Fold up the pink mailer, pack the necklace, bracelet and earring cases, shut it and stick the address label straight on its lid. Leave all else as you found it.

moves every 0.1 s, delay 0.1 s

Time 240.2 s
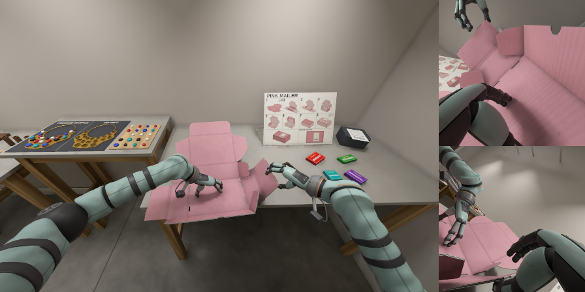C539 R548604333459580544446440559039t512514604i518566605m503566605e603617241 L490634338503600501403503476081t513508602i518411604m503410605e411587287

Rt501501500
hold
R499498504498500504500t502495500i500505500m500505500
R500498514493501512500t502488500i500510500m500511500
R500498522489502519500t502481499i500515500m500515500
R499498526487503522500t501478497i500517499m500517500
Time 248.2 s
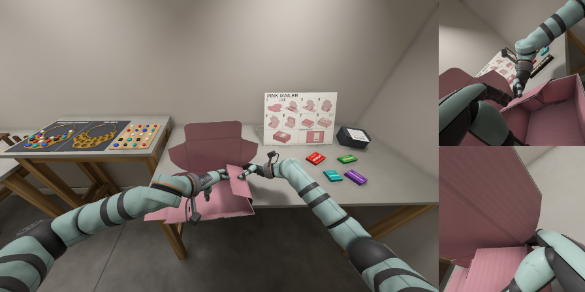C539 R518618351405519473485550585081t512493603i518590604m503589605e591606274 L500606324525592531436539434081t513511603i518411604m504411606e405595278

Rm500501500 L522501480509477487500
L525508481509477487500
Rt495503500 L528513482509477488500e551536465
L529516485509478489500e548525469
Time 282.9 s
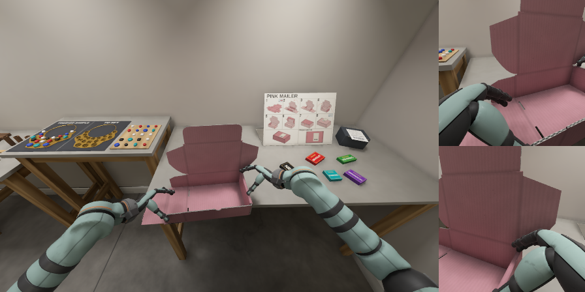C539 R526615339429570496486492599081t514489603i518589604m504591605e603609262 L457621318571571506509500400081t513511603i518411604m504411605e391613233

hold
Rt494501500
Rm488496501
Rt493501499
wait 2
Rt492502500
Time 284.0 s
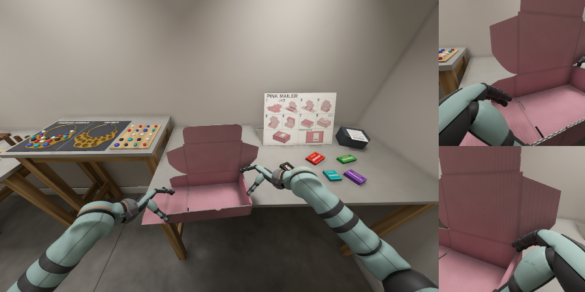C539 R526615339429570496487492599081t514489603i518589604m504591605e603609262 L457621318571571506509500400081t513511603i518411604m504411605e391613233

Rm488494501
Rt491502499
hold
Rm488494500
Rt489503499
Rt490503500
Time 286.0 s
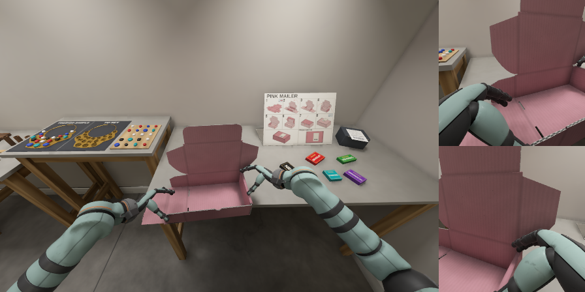C539 R526615339429570496486492599081t513490603i518589604m503591605e603609262 L457621318571571506509500400081t513511603i518411604m504411605e391613233

Rt493506500
Rt496504500
Rt497503500m490490502 L501500502
Rt498503500
Rt498503500
hold
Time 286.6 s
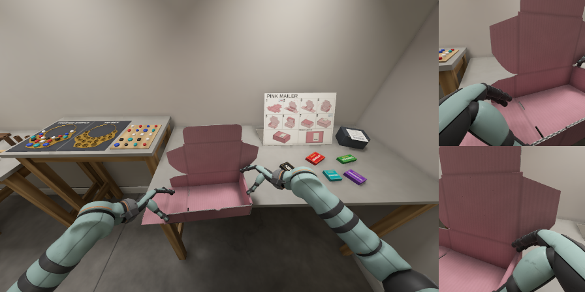C539 R526615339429570497487491599081t515493603i518589604m504590605e603609262 L457621318571571506509500400081t513511603i518411604m504411605e391613233

Rt494502499m489490501
Rt495501499
hold
hold
Rm489490502
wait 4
Rt495502500
hold
hold
Rm489489503
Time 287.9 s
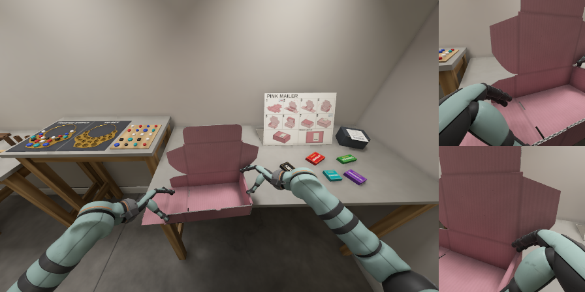C539 R526615339429570498487490599081t515493602i518589604m504590605e603609262 L457621318571571506509500400081t513511603i518411604m504411605e391613233

hold
hold
R496498501495499496500m488489502 L501501501
R491486500496497492500t495501500 L502503501
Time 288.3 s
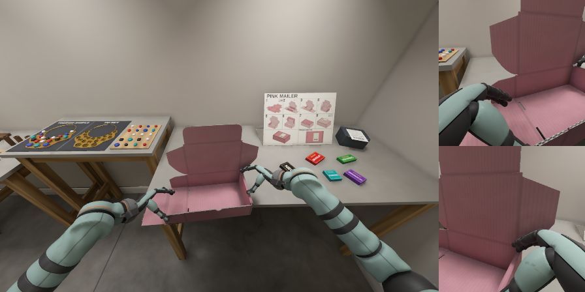C539 R526615339429571498487490599081t513494602i518589604m503590606e603609261 L457621318571571506509500400081t513511603i518411604m504411605e391613233

R482487499499493485500t500498502 L502503500500499500500
R473493495503489479500t502496502m499496500 L501501498
R469498493506488476500t503496501m508507499 L501501496
R469504494506488476500m510509498 L501502496500499500500
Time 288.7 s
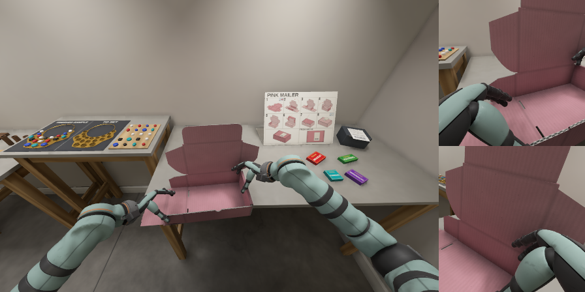C539 R517611337450586492473493596081t511491604i518589604m493580607e600602271 L458622317570571507510500400081t513511603i518411604m504411605e391613230

R471517496506489478500t501499500m509508498 L501502498
R474531496506490480500 L502503499500499500500
R480538496504492484500 L502503498
R485539497503494489500 L502502500
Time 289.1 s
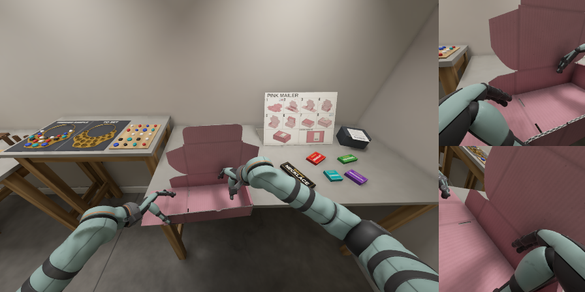C539 R505624336484599495455497589081t513490603i518589604m503590605e587600282 L458624316571570508511500401081t513511603i518411604m504411605e393615229

R492533497502497494500 L503500513
R498523498501499498500 L505499525e511504524
R501512499 L513499526e516506527
L521500521500499500500
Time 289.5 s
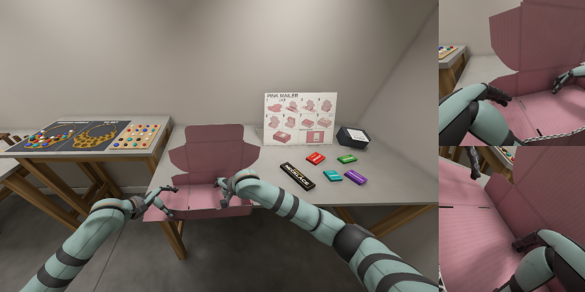C539 R503634336490599498452497588081t513489603i518589604m503590604e584603282 L460624324571570508511500401081t513511603i518411604m504411605e395616235

L527500514
Rm501499502 L531499508
L532499503t503497501
R501506499 L527500500t506497502
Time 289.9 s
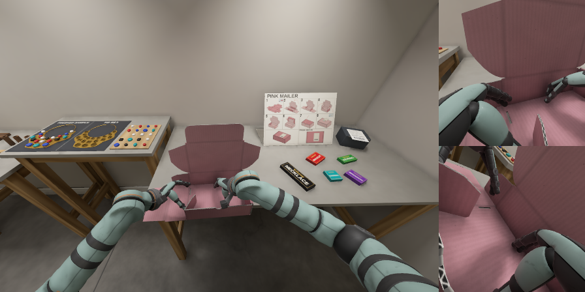C539 R503634336490599499452496588081t513489603i518589604m503590604e584603282 L472624330570571508511500401081t508512602i518411604m504411605e403619244

L503499499t506499501
L475499499t505500500
L458499499t503501500
Rm499499502 L452499499t501502499
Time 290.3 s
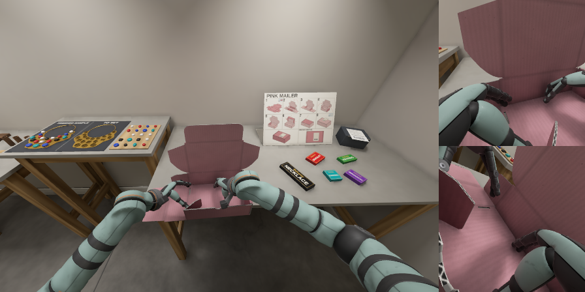C539 R503634336489599499452496588081t513489603i518589604m504590605e583604282 L466624329570571508512500401081t515509604i518411604m504411605e400617243

Rt499501500 L451499501t498502499
L454498505e476483490
L468497519t498501500e489488507
Rt499501500 L486498531
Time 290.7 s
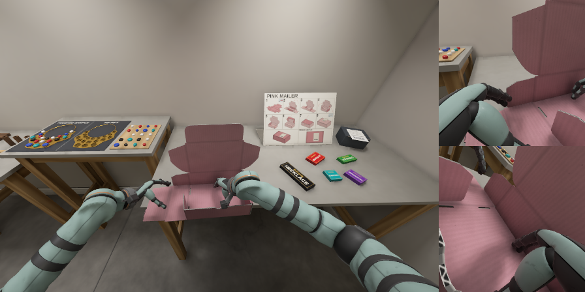C539 R503634336489599499452496588081t513489603i518589604m503590605e584604282 L447624333571570508512500401081t514511603i518411604m504411605e390610241

R501507500 L513499525t499500500
L534499509
L534499488
L526498474
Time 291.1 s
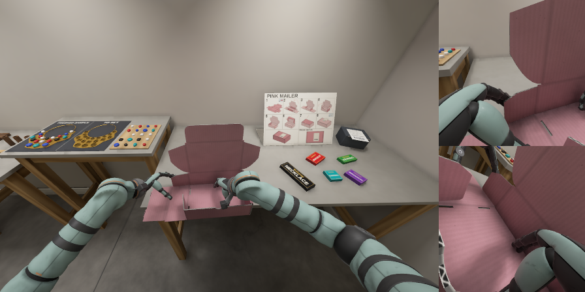C539 R503634336489599500452495588081t513489603i518589604m504589605e583604281 L456624337570571508512500401081t513511603i518410604m504411605e395612246

Rm500500501 L525499476
Rt499502501 L530499486
L533500496i501502501
Rt500502500 L535500502e526512512
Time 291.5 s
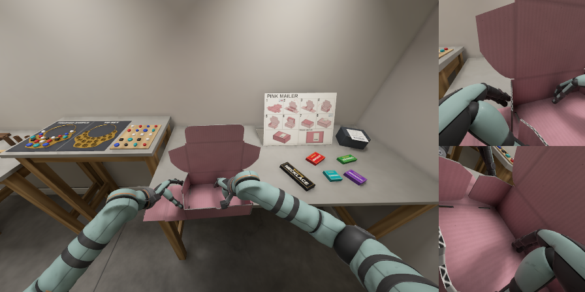C539 R503634336489599500453495588081t512489603i518589604m503590605e584604282 L467624330570570509512500401081t512511603i517410604m504411605e399616244

L535499504
L529499504
Rt500503501 L504499501t502500500
Rt500505501 L478500497t502500500i501500500
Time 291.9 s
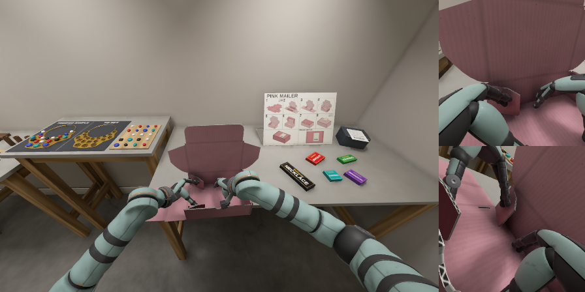C539 R503634336489599499452496588081t513489602i518589604m504590605e583604282 L479624332570570508512500401081t512510603i518412605m504411605e409620249

Rt500506502m500499501 L462500495t502501500
L457499495
Rt500507502 L461499496t500501500i500499500
Rt500507501 L469500496
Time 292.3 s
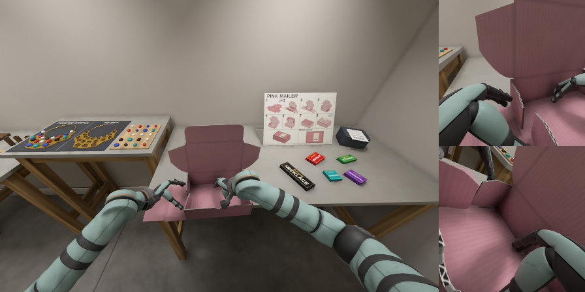C539 R503634336489599499452496588081t513489603i518589604m504590605e584604282 L463624329570570509512500401081t514511603i518412605m504411605e399617243

L483500498
Rt500506501 L495499500
Rt500504500
Rm500498501
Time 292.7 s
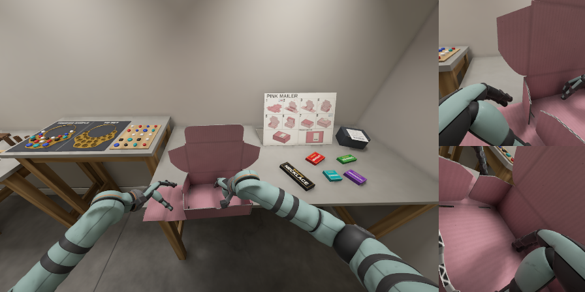C539 R503634336490599498452496588081t513492603i518589604m504591605e583603282 L456624329571570509512500401081t513511603i518412605m504411605e393613240

hold
Rm500498501
hold
Rm500498501
hold
hold
hold
hold
hold
Rm500497501
hold
hold
Rm500497502
L500499500
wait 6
Rm500496502
hold
Rm500496501
hold
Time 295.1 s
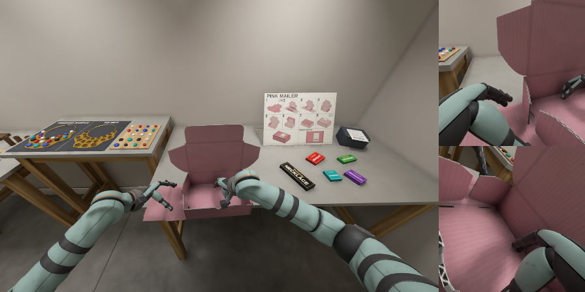C539 R503634336490599499452496588081t513492603i518589604m503590605e583603282 L456624329570570508512500401081t513511603i518412605m504411605e393613239

hold
hold
hold
hold
hold
hold
hold
hold
Rm500495502
hold
hold
hold
hold
hold
hold
hold
hold
Rm501495502
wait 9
Rm500494501
hold
hold
hold
hold
hold
hold
Rm500494502
hold
hold
hold
hold
Rm500494502
hold
hold
hold
hold
L500497493508505506500t499499500i499501500m500501500
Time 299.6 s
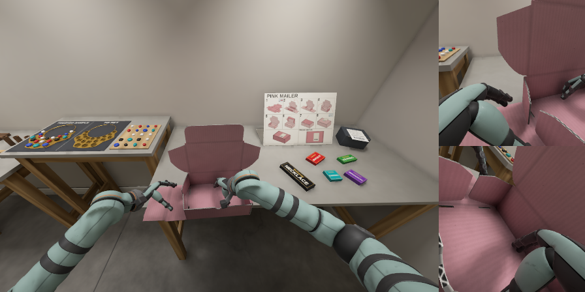C539 R503634336490599499452496588081t513491602i518589604m503590605e583603282 L456624329570570508512500401081t513511603i518412605m504411605e393613239

L499494486517509512500t499493501i499507500m500507500
L499492483520510514500t499489501i500511500m500512500
L499493482520511515500t500485501i500510500m500512500
L500496481520511515500t500488500i500509499m500512500
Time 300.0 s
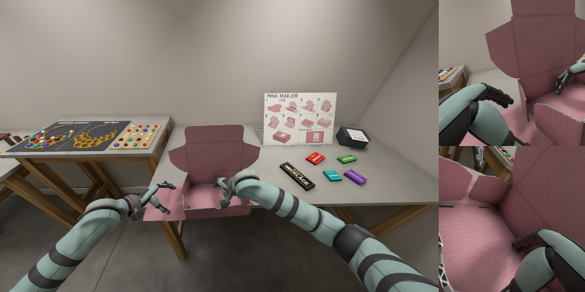C539 R503634336490599499452496588081t513491603i518589604m503590605e583603282 L456622324561578517500521402074t513505604i517420606m504417605e391613233

L499501481520511514500t500492500i500504500m500502500
L498508481520511514500t500498500i500501500m500501500
L496516482520511514500t500496500i500503500m500501500
L495524485520511514500t501486499i500510500m500506500
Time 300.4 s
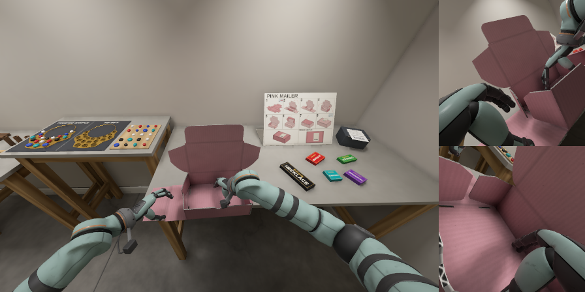C539 R503634336490599499452496588081t513491603i518589604m503590605e583603282 L454623316546582533476547415055t513493604i518427605m504425605e387610223

L495528490518510513500t500499500i500502500m500502500
L498521503513507509500t500503500m500502500
L501511516507504505500
L503500521i500498500
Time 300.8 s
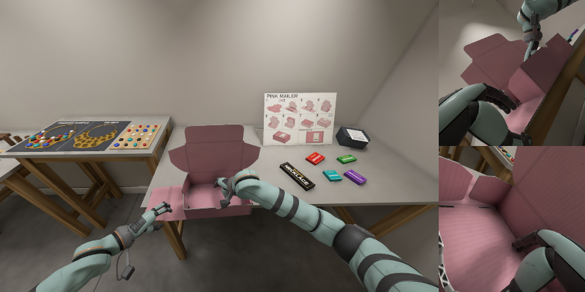C539 R503634336490599499452496588081t513492603i518589604m503590605e583603282 L452633313537579549456561434047t513489604i518431605m504428605e383606218

Rt501503501 L504491519
L504482511
Rm501493502 L503476504
L505472502500498500500t499495500
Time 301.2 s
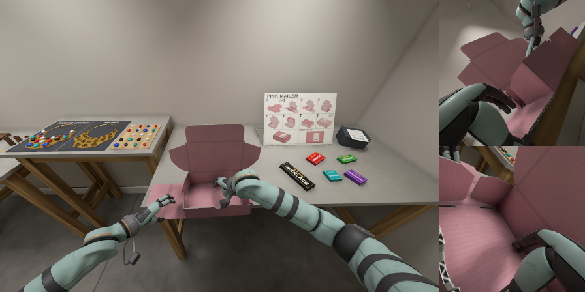C539 R503634337490599499453496588081t513492603i518589604m502590605e583603282 L454629320536579550453561436055t513496604i518429605m504429605e383606226

Rm502493502 L508470502500496500500e513514499
Rt500502500 L507466501500495500500t498494500e513514501
L505460500500495500500t499492501e509508507
Rt499502500m502493502 L506456500500496500500t500493501e506505515
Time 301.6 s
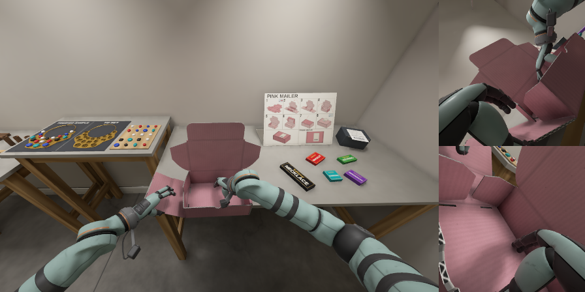C539 R503634336490599499453496588081t514492603i518589604m503590605e583603282 L456616321533579552457561434053t512495604i518429605m504429605e388610227

L510456501500496500500t500494500
L523464502t501496500
L536474504500497499500
L537485507499489499500
